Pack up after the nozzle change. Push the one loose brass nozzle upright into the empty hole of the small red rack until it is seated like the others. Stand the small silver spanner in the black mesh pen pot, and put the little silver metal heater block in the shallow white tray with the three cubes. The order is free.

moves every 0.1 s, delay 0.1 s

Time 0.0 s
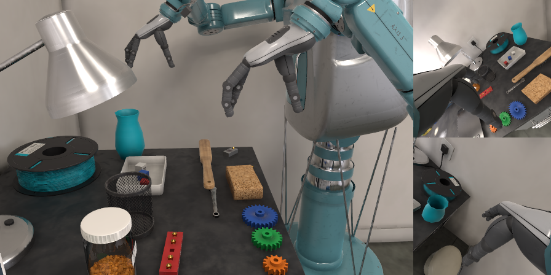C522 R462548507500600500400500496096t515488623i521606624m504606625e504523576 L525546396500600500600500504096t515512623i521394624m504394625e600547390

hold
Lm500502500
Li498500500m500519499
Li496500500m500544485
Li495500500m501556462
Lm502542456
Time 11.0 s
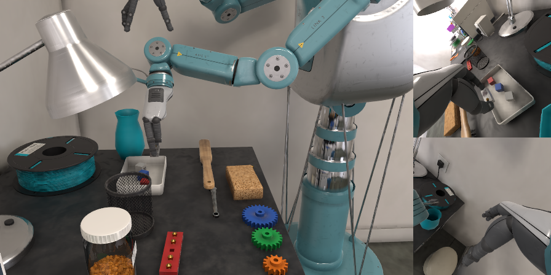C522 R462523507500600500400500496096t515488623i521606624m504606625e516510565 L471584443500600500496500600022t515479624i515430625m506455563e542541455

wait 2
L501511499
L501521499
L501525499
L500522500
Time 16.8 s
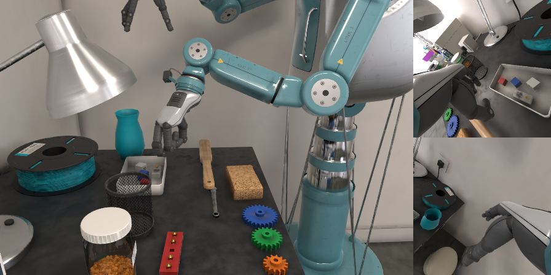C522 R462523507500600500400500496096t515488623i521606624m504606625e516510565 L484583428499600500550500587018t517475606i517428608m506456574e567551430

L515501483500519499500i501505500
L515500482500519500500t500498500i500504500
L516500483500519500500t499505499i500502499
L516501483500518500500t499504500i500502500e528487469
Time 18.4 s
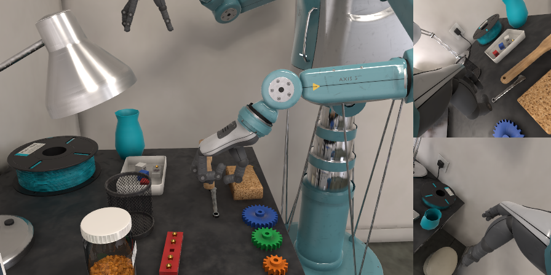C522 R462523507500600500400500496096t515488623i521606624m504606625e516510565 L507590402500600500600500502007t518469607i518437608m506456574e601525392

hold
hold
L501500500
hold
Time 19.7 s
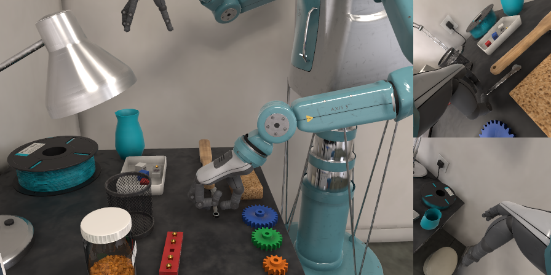C522 R462523507500600500400500496096t515488623i521606624m504606625e516510565 L505603401500600500600500502007t518469607i518437608m506456574e598532396

hold
hold
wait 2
L500499500t500498499i500502500
Lt500495499i500505500
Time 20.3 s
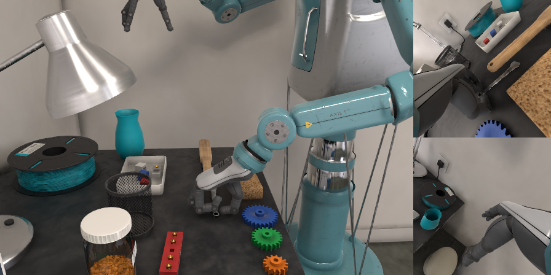C522 R462523507500600500400500496096t515488623i521606624m504606625e516510565 L505604402500600500600500502007t518469607i518438608m506456574e598533397

Lt500496500
Lt500497500i501505500
Lt500498500i501505500
Li501505500
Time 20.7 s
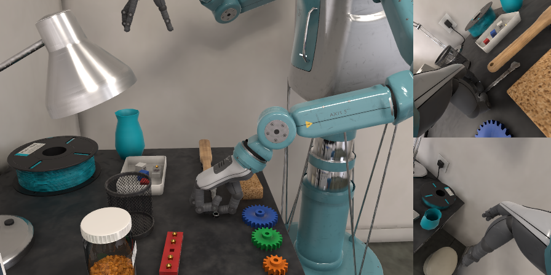C522 R462523507500600500400500496096t515488623i521606624m504606625e516510565 L505604402500600500600500502000t518464606i519443608m506456574e598533397

Lt500498500i499500500
Lt500500499i500501499
Lt500498498i500503498m500500497
hold
Li501504498m500500497
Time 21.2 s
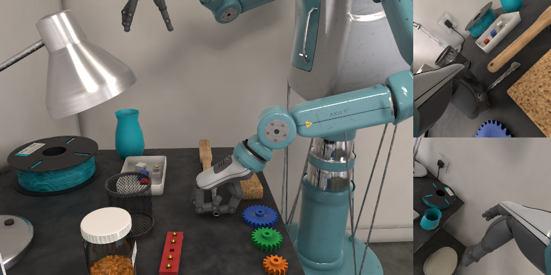C522 R462523507500600500400500496096t515488623i521606624m504606625e516510565 L505604401500600500600500502000t518465606i519444608m506456572e598533397

Lt501497498m500500497
Lm500500497
Lm500500497
hold
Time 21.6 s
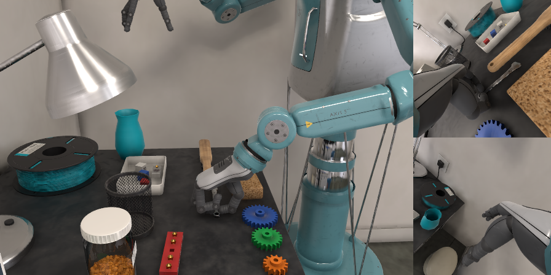C522 R462523507500600500400500496096t515488623i521606624m504606625e516510565 L505604402500600500600500502000t518465606i519445608m506456569e598533397

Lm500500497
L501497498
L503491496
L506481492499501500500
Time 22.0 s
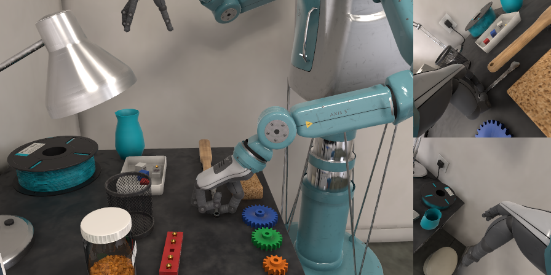C522 R462523507500600500400500496096t515488623i521606624m504606625e516510565 L506603401500600500600500502000t518465606i519445608m507456566e598531396

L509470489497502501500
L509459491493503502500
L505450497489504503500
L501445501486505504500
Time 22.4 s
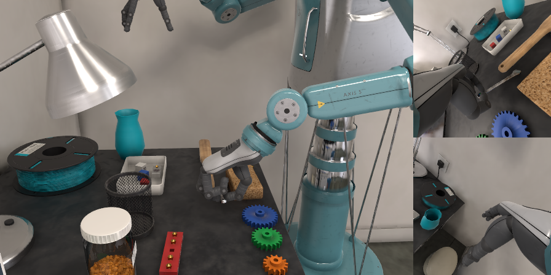C522 R462523507500600500400500496096t515488623i521606624m504606625e516510565 L509589397497600493600503499000t518465606i519445608m507456565e604521389

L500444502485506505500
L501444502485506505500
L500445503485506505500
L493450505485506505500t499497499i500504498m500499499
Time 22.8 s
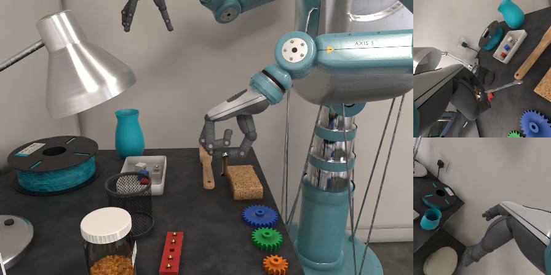C522 R462523507500600500400500496096t515488623i521606624m504606625e516510565 L509566397488595472599509489000t518465605i519445608m507456565e607513386

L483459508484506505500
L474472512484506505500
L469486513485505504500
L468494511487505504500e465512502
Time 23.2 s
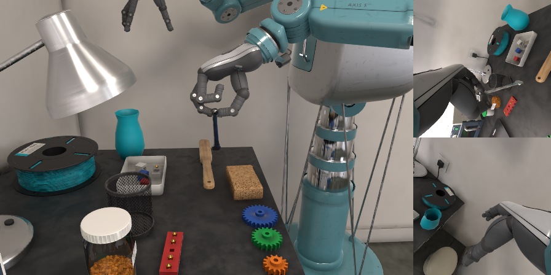C522 R462523507500600500400500496096t515488623i521606624m504606625e516510565 L501550401478586453597512478000t518465606i519445608m507455564e596507382

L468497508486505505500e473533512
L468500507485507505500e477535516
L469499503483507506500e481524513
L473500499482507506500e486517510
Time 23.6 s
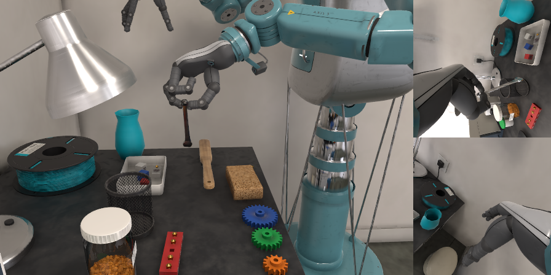C522 R462522507500600500400500496096t515488623i521606624m504606625e516510565 L487549403469572438594513468000t518464605i519445608m507455564e585519388

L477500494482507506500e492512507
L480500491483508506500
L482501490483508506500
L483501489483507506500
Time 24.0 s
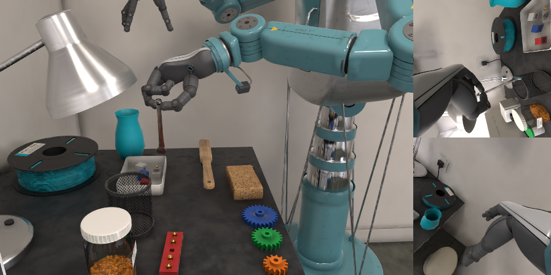C522 R462523507500600500400500496096t515488623i521606624m504606625e516510565 L477548400456551426589511455000t518464605i519445608m507455564e582523390

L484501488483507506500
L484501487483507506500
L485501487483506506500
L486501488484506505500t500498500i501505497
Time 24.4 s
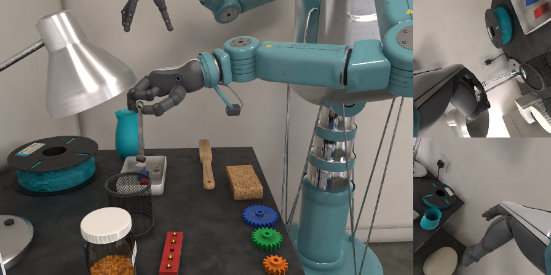C522 R462523507500600500400500496096t515488623i521606624m504606625e516510565 L469547395445527421583506445000t518464605i519445608m507455564e582526392

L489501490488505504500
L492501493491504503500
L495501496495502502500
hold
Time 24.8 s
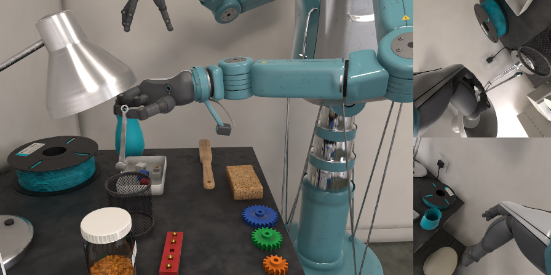C522 R462523507500600500400500496096t515488623i521606624m504606625e516510565 L465547391439511421579500439000t518464605i519446608m507455564e581528394

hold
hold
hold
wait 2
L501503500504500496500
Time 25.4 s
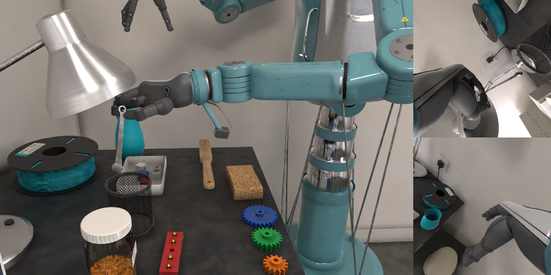C522 R462523507500600500400500496096t515488623i521606624m504606625e516510565 L465547391439511421579500439000t518464605i519446608m507455564e581528394

L501507499509500493500
L500512499512500491500
L500519499513500490500
L500531499510500492500
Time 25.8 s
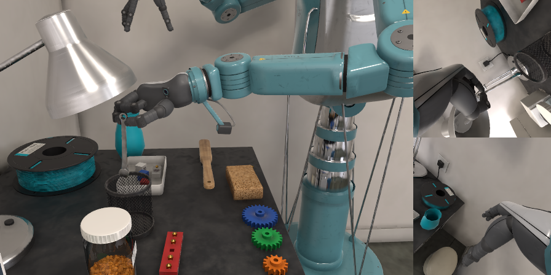C522 R462523507500600500400500496096t515488623i521606624m504606625e516510565 L465553391442529424579500439000t518464605i519446608m507455564e579524391

L500543500506500496500
L501546500
L501539500501500499500
L501530500
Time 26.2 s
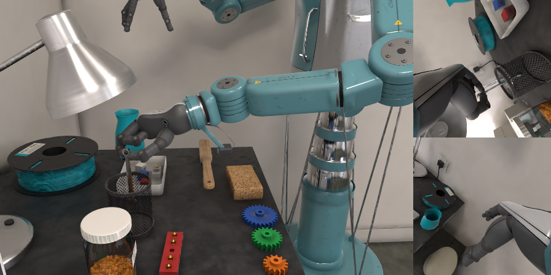C522 R462523507500600500400500496096t515488623i521606624m504606625e516510565 L465570390443536426579500439000t518464605i519446608m507455564e579532397

L500521501
L500511500
hold
L500500500
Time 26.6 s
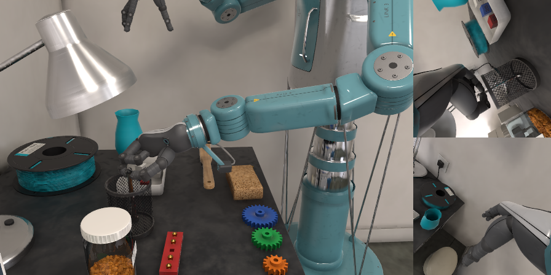C522 R462523507500600500400500496096t515488623i521606624m504606625e516510565 L465576390443536426579500439000t518464605i519446608m507455564e579536400

hold
hold
Lt500499500i501502498
L500500500t500500499i500501500
Lt500501500i500499500
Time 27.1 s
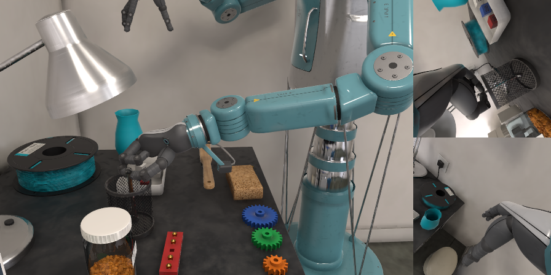C522 R462523507500600500400500496096t515488623i521606624m504606625e516510565 L465576390443536426579500439000t518464605i519445608m507455564e579536400

Lt500502500i499498500
Lt500503501i500497499
Lt500504501i500497500
Lt500505501i499493500m500500502
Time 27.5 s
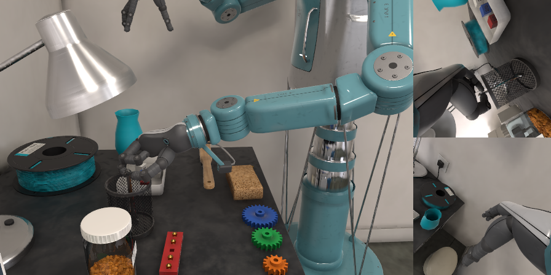C522 R462523507500600500400500496096t515488623i521606624m504606625e516510565 L465576390443536426579500439003t518467606i519443608m507455564e579536400

Lt500503500m500500506
Lt500501500i499496500
Lt500499500m500500506
Lm500501505
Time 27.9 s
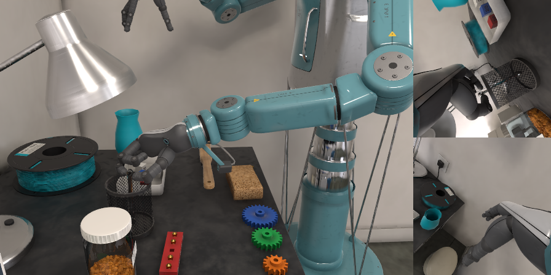C522 R462523507500600500400500496096t515488623i521606624m504606625e516510565 L465576390443536426579500439008t517470606i518437608m507456570e579536400

Lm500500502
Lm500500502
hold
hold
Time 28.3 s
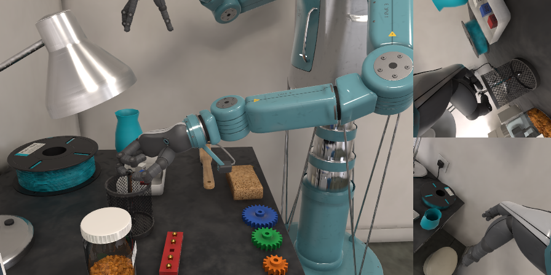C522 R462523507500600500400500496096t515488623i521606624m504606625e516510565 L465576390443536426579500439008t518469606i518437608m507456574e579536400

hold
hold
hold
L503485504
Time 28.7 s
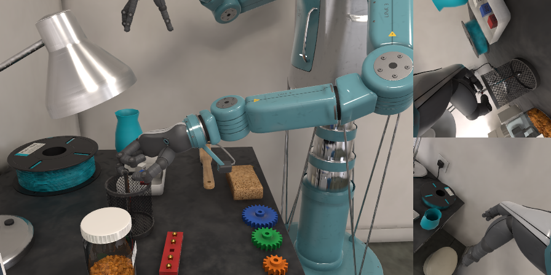C522 R462523507500600500400500496096t515488623i521606624m504606625e516510565 L465576390443536426579500439008t518469606i518437608m507456574e579536400

L508472510501500499500
L518475518505500496500
L527488526511500492500
L531500529514500489500e510476482
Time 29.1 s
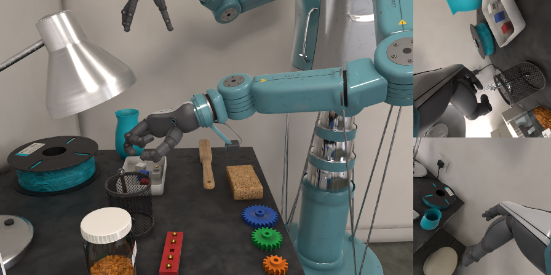C522 R462523507500600500400500496096t515488623i521606624m504606625e516510565 L472568398445545429579500439008t518469606i518437608m507456574e583527393

L532506529515500488500
L532509528515500488500
L532509528516500488500
L532509528516500488500
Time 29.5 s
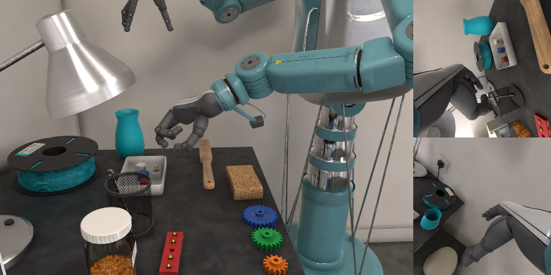C522 R462523507500600500400500496096t515488623i521606624m504606625e516510565 L486572410455567442579500439008t518469606i518437608m507456574e586520388

L532509528515500488500
L531509528515500488500
L531509528516500488500
L531509528516500489500
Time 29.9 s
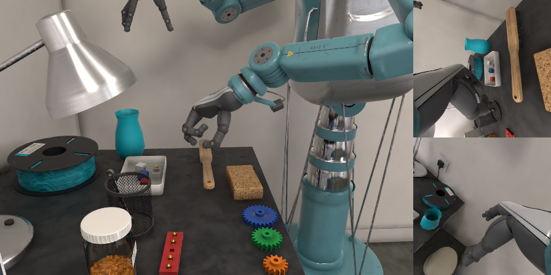C522 R462523507500600500400500496096t515488623i521606624m504606625e516510565 L500576423468585459579500439008t518469606i518437608m507456574e589514385

L531510528515500489500
L531510527515500488500
L531510527516500488500
L531511527516500488500
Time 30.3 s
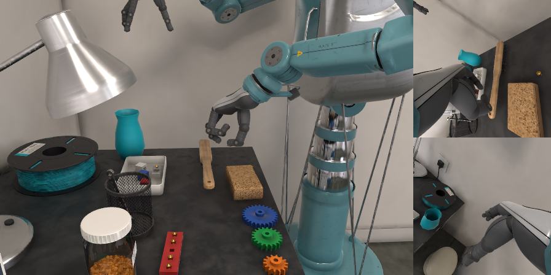C522 R462523507500600500400500496096t515488623i521606624m504606625e516510565 L514581435483596479579501439008t518469606i518437608m507456574e591511383

L530512527515500488500
L527519524513500489500
L522526520511500491500
L513528512507500495500
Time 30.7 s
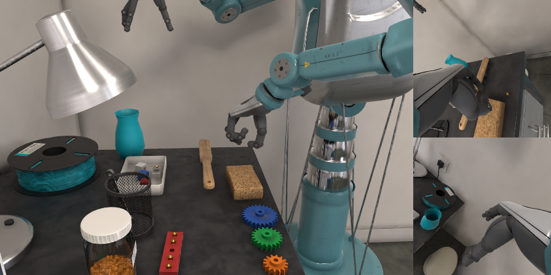C522 R462523507500600500400500496096t515488623i521606624m504606625e516510565 L526589446498600498579500439008t518469606i518437608m507456574e593514384

L505525504
L501515500
hold
hold
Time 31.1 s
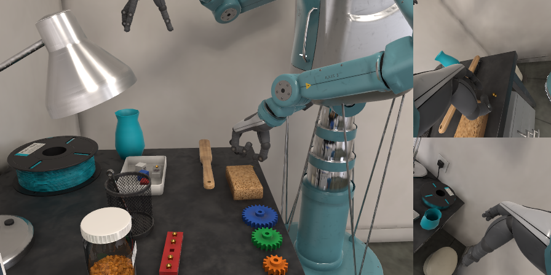C522 R462523507500600500400500496096t515488623i521606624m504606625e516510565 L527595447500600500579500439008t518469606i518437608m507456574e593518386

L500500500
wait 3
L505509503
L508517506
L507520505
L503516502
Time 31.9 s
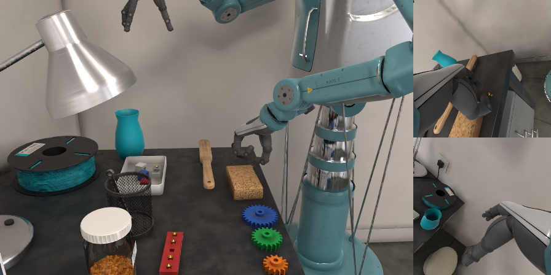C522 R462523507500600500400500496096t515488623i521606624m504606625e516510565 L529600449500600500579500439008t518469606i518437608m507456574e595522389

L500510500
hold
hold
hold
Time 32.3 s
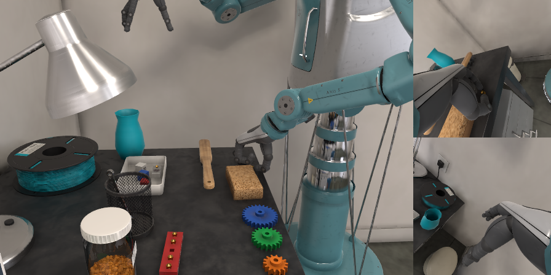C522 R462523507500600500400500496096t515488623i521606624m504606625e516510565 L529603449500600500579500439008t518469606i518437608m507456574e595523389

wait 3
L500501500
Lt500498500i500503499
L500501500t500495500i501505500
Li501505500
Li501505500
